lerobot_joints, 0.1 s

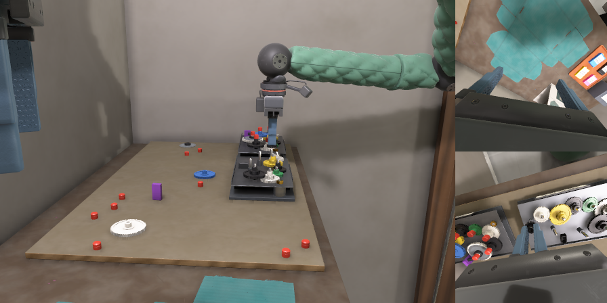R joints -52 30 46 131 52 -96 16, 222 -642 904, 0 0 -100, 42 91 0, 12. L joints 79 27 -85 102 80 -92 74, 739 -13 1094, 0 0 -100, 0 100 0, 110. Torso joints 835. Base. Camera 693 297 1153, -33 -91 -26, -94 34 0
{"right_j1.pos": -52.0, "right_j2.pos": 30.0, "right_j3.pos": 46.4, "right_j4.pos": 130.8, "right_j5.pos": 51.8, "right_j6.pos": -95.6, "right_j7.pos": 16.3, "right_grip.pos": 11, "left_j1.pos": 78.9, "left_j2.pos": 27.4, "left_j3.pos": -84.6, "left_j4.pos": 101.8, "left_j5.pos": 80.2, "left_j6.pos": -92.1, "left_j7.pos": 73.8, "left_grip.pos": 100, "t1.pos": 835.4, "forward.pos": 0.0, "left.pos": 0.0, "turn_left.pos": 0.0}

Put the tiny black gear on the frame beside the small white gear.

{"right_j1.pos": -51.9, "right_j2.pos": 30.0, "right_j3.pos": 45.9, "right_j4.pos": 130.3, "right_j5.pos": 51.4, "right_j6.pos": -95.2, "right_j7.pos": 16.1, "right_grip.pos": 0, "left_j1.pos": 78.9, "left_j2.pos": 27.4, "left_j3.pos": -84.6, "left_j4.pos": 101.8, "left_j5.pos": 80.2, "left_j6.pos": -92.1, "left_j7.pos": 73.8, "left_grip.pos": 100, "t1.pos": 835.4, "forward.pos": 0.0, "left.pos": 0.0, "turn_left.pos": 0.0}
